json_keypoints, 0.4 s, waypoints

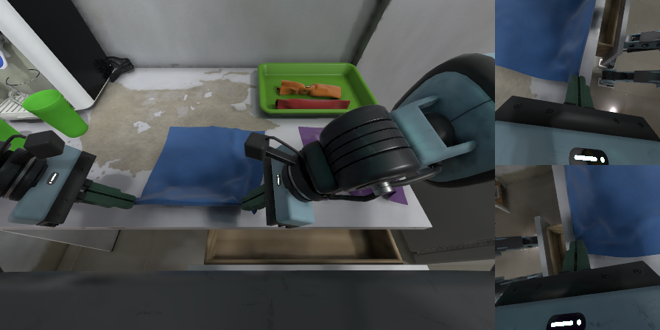R 353 -3 176, 3 57 -82, 100 0 4, 2. L 357 231 177, 4 -57 -82, -100 -1 -5, 2. Base. Head 0 57. Camera 234 0 495, 54 0 -84, 0 -100 0
{"right": {"points": [349.2, -71.3, 274.9, 342.3, -3.1, 175.8, 364.2, -3.0, 176.8]}, "left": {"points": [351.6, 298.7, 275.3, 346.0, 230.5, 176.1, 367.7, 230.7, 177.2]}, "base": [0.0, 0.0, 0.000], "head": [-0.002, 1.001]}

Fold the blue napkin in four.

{"right": {"points": [336.9, -71.9, 299.6, 319.6, -3.7, 201.6, 343.5, -3.6, 200.3]}, "left": {"points": [337.6, 299.6, 299.4, 322.1, 230.7, 201.6, 345.9, 230.9, 200.6]}, "head": [-0.004, 0.999]}
